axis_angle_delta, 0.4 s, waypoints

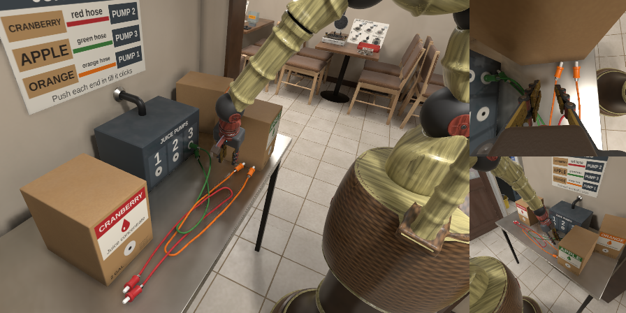R 568 135 87, 24 -33 -91, -94 -31 -13, 33. Base. Camera 35 769 686, 51 -64 -58, -74 -67 9

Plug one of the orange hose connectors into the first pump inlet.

position: -1.0 -1.6 -0.4; rotation: -0.21 0.03 -0.98 18.7; gripper: 3.3
base: 0.0 0.0 0.0
